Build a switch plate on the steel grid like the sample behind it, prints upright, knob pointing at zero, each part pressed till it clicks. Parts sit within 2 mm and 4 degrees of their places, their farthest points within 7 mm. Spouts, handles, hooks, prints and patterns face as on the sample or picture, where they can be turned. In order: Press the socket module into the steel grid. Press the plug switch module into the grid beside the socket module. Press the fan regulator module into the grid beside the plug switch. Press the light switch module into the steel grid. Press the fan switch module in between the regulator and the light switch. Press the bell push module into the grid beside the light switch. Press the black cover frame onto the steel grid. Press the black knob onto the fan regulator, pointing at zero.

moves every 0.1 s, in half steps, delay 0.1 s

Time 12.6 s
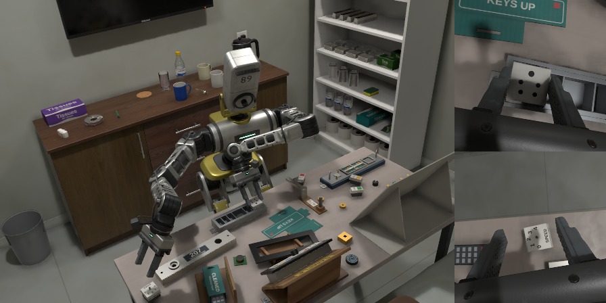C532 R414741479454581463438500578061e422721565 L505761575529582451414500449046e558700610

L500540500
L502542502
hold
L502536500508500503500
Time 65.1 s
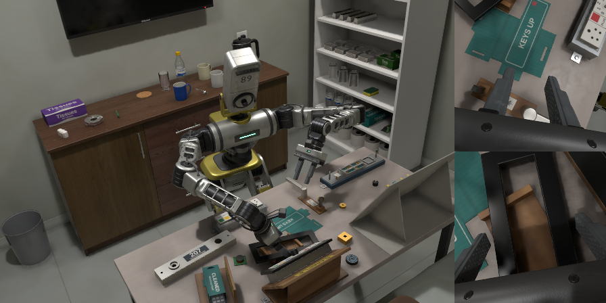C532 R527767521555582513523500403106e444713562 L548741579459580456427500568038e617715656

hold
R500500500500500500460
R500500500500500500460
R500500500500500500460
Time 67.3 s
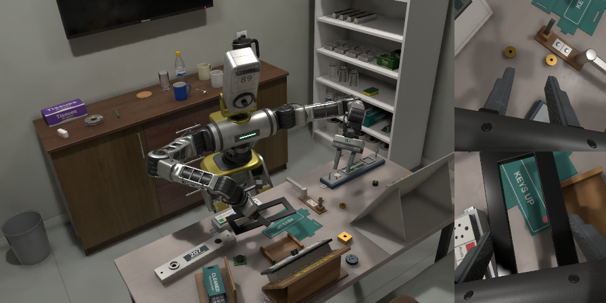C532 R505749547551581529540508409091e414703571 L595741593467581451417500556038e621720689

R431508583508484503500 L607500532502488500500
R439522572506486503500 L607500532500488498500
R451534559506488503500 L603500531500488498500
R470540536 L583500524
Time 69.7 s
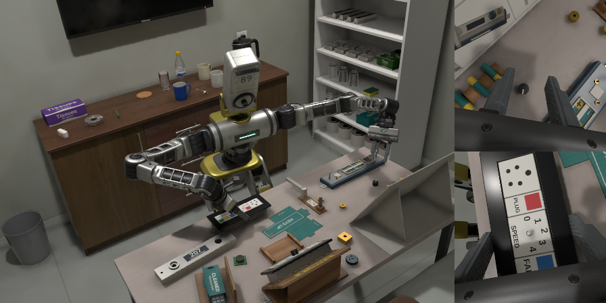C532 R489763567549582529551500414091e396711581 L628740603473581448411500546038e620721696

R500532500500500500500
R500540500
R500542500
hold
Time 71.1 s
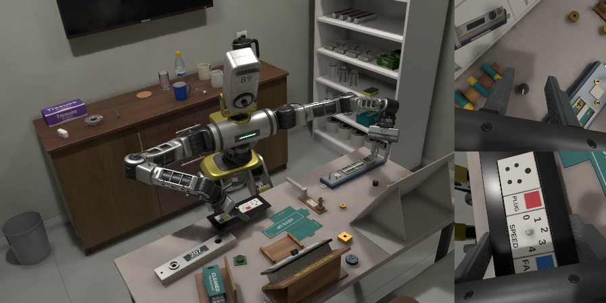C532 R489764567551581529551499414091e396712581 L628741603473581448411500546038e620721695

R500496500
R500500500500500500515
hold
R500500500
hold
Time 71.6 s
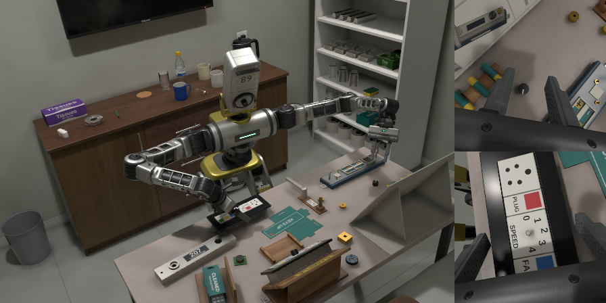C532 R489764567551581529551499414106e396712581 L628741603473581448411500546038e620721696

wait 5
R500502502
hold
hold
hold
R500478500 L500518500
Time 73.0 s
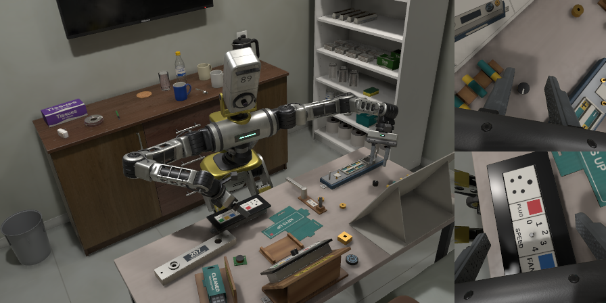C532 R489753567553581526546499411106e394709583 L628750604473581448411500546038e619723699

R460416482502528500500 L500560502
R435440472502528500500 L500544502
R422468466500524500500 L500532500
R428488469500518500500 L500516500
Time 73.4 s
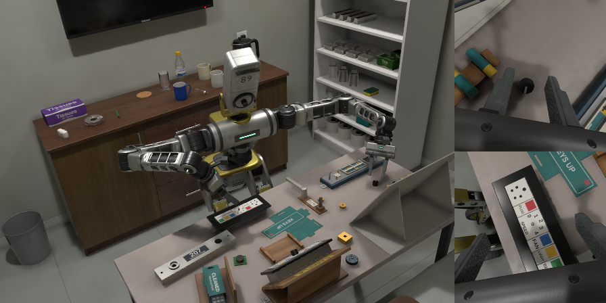C532 R476737562557581514525499403106e386711592 L628763604474581448411500545038e619724701

R447498478500510502500
R473502488
R493500495500500500500
hold
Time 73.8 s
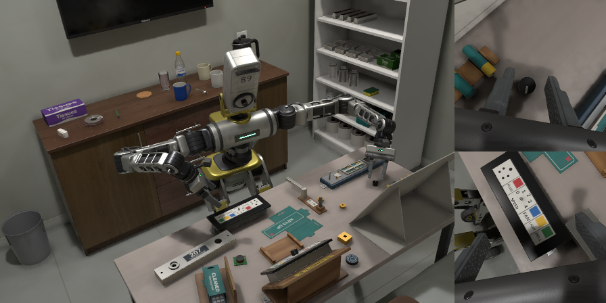C532 R469737559558581512521499402106e383714595 L628763604474581448411500545038e619724701

hold
L500512498
L500526498
L500528498
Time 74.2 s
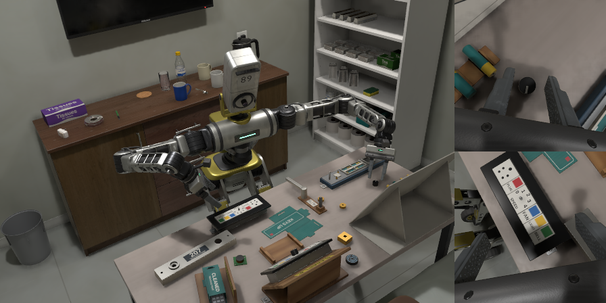C532 R469737559558581512521499402106e384714595 L628766604474581448411500545038e619724700

L500520500
L500512500
hold
hold
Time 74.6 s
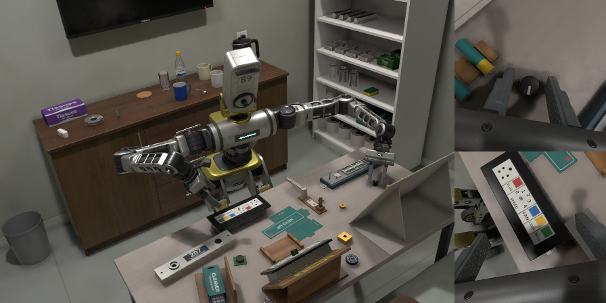C532 R469737559558581512521499402106e384714595 L628769604474581448411500545038e619724700

L500500500500500500461
hold
hold
hold
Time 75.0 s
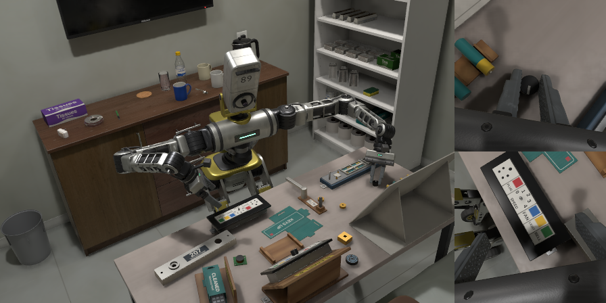C532 R469737559558581512521499402106e384714595 L628769604474581448411500545022e619724700

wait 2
R488482496500504500500 L500476500500502500500
R477464491500508500500 L496450499
R462466484500520500500 L482424495500506500500
R451480479500532500500 L463416491500510500500
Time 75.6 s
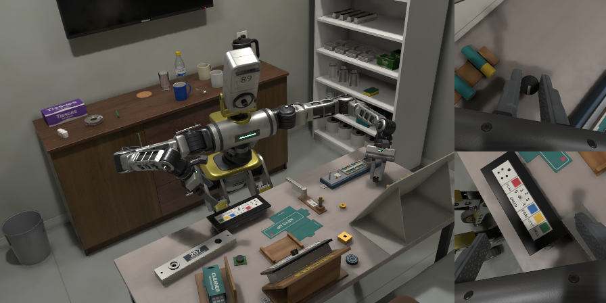C532 R465732557558581508514499401106e382714596 L627759603472581448412500547022e619724700

R441490475500538500500 L434432482500510500500
R439496475500538502500 L410458477500510500500
R441498473500538502500 L397482473500512500500e505492477
R443500473500536500500 L393494470500512500500
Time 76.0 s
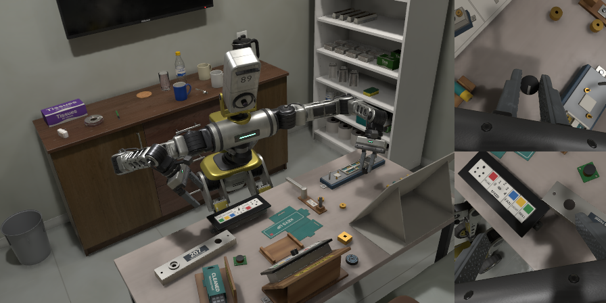C532 R452730551558581491486499401106e378720603 L609749599469581451416500554022e620722695

R447500478500528500500 L391500470500512502500
R454502481502518502500e495522509 L391502472500512502500e508494459
R473500488 L393500472500512500500
R490500497500502500500 L393498472500512500500
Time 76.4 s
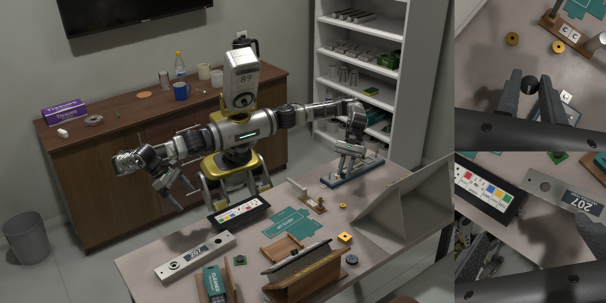C532 R443730547556581483471500404106e377724606 L586749592465581454421500561022e621721686

L393500472500512502500
L393500472500512500500
L393500472500512500500
L391500472500512500500
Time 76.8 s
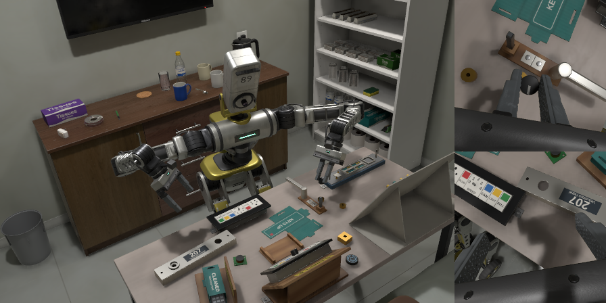C532 R443730548556581483471500404106e377725606 L563749586461581457427500568022e621720670

L393500472500510502500e481486412
L393500472500510502500e475484411
L393498472498512500500e465482408
L393500472500512500500
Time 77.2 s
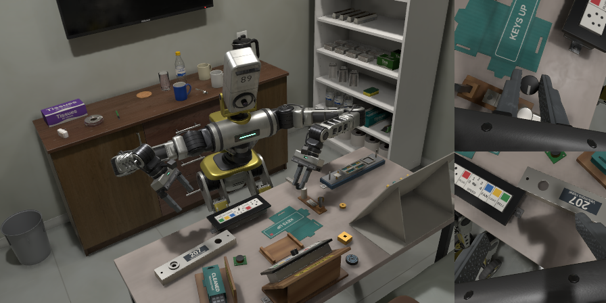C532 R443730548556581483471500404106e377724606 L540749580457581461432500574022e615716651

L393500470500512500500
L393500472500512502500
L393500472498510502500
L393500472500510500500
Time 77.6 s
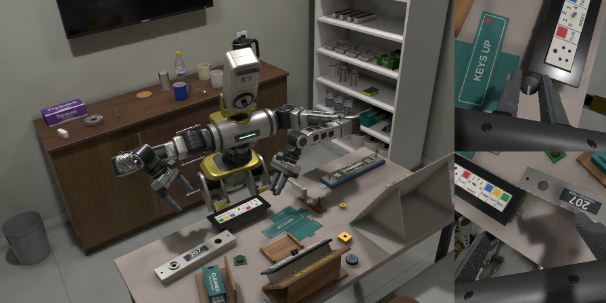C532 R443730548556581483471500404106e377725606 L517749574454581464439500579022e603714632

L393500472500512500500
L395502472500512500500e420488436
L403508474498510502500
L414514477498508502500
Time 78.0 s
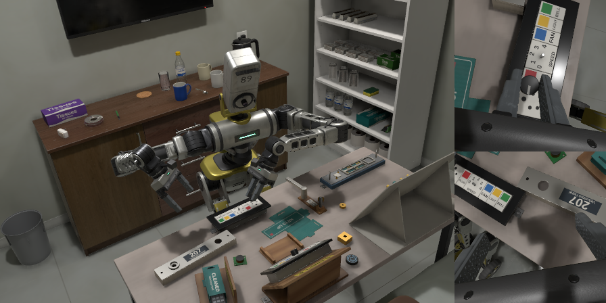C532 R443730548556581483471500404106e377724606 L495750568451581469446500584022e586712617

L442522485
L471526492500502500500
L492518497
hold
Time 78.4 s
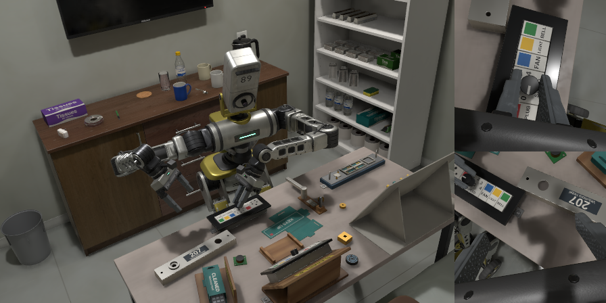C532 R443730548556581483471500404106e377725606 L486755566450581469448500585022e579715613

hold
hold
L500502500500502500500
L500506498
L500508498
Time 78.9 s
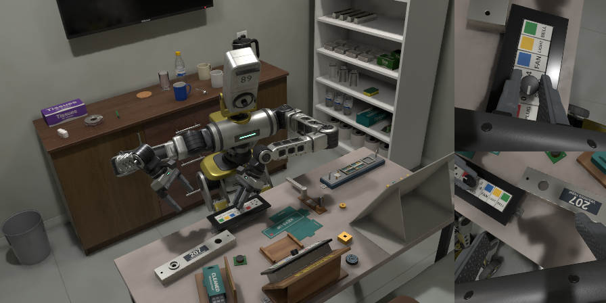C532 R443730548556581483471500404106e377725606 L487755566450581470448500586022e579715613

L500510500
L500512500
L502514500
L502518500
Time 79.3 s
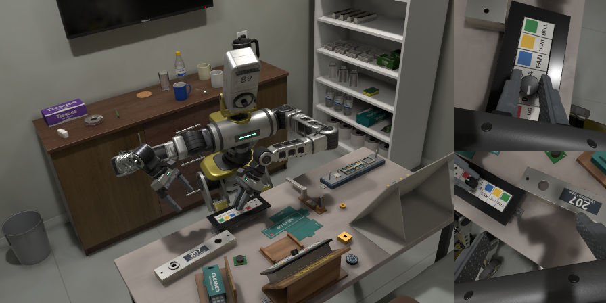C532 R443730548556581483471500404106e377725606 L487757566450581470448500586022e580716613

L500522500
L500532500
L500540500
L502540500
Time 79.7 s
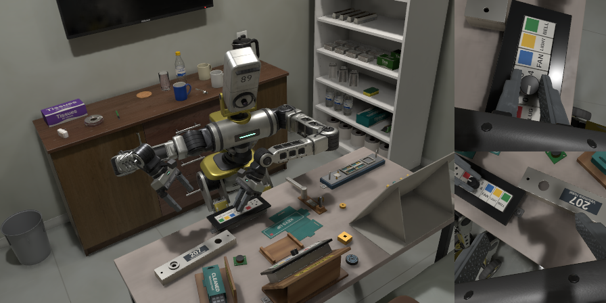C532 R443730548556581483472500404106e377724606 L487758566448579468448501586023e580718613

L502536500
hold
hold
L500520500503500496500
L500508500500500498500
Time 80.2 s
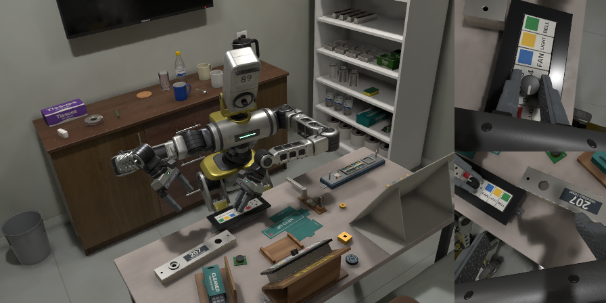C532 R443730548556581483471500404106e377725606 L487759566448579468448500586022e581718613

L500504500500500500500
L500502500500500500517
L500500500
hold
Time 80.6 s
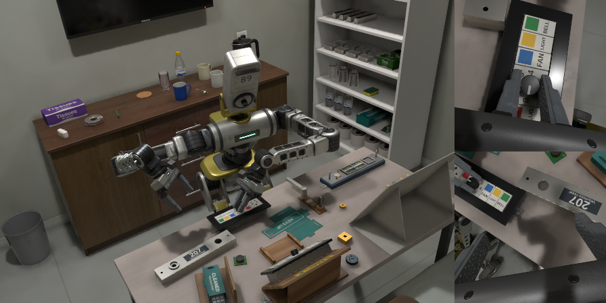C532 R443730548556581483471500404106e377725606 L487759566448579468448500586039e581718614

hold
hold
hold
L500476502
L503450505
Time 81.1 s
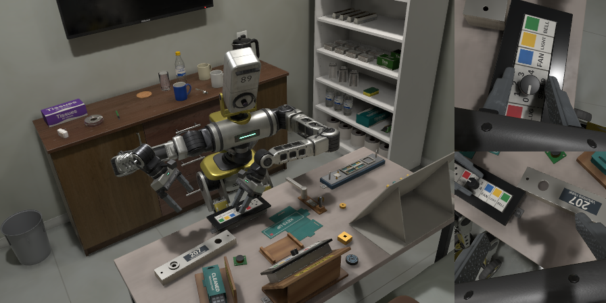C532 R443730548556581483472500404106e377724606 L487757566448579468449500586039e581717614

R500500500 L517428519
L531418537
L546426555
L556442571
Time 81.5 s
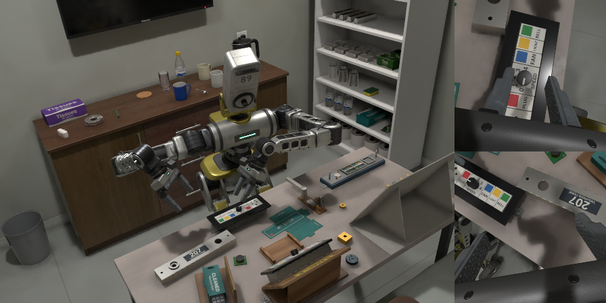C532 R443730547556581483472500404106e377724606 L491743571448579468448501586039e587709618

L563456578e565476556
L563462578e564480562
L553470564
L537480548
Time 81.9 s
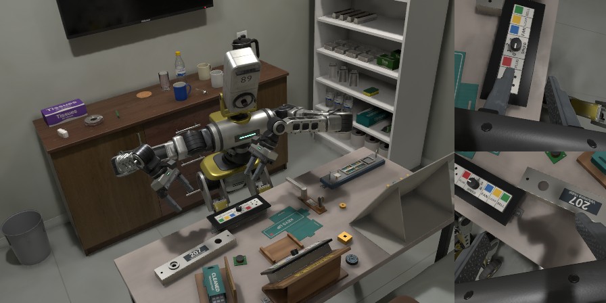C532 R443730548556581483472500404106e377725606 L504733587448579468448501586039e600706631

L521490525
L507498509
hold
hold
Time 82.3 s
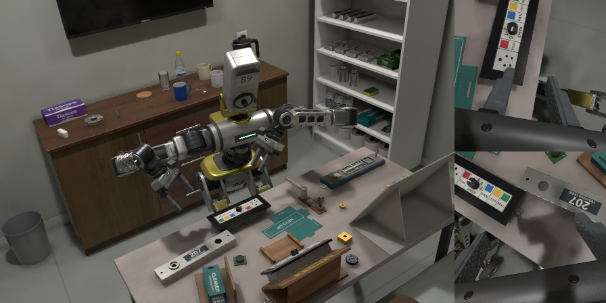C532 R443730547556581483471500404106e377725606 L508731592448579468448501586039e602705633

hold
hold
hold
hold
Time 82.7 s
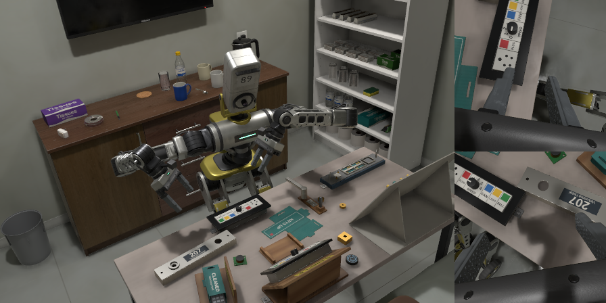C532 R443730547556581483471500404106e377725606 L508732592448579468448501586039e602705633

hold
hold
hold
hold
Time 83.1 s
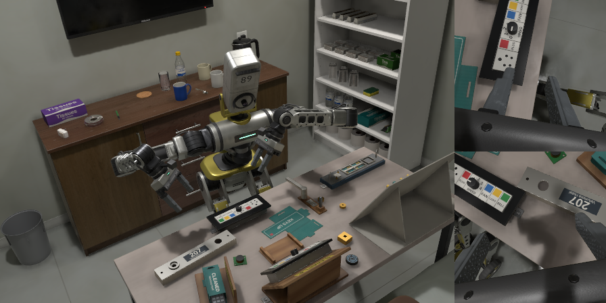C532 R443730547556581483471500404106e377725606 L508732592448579468448501586039e602705633

done
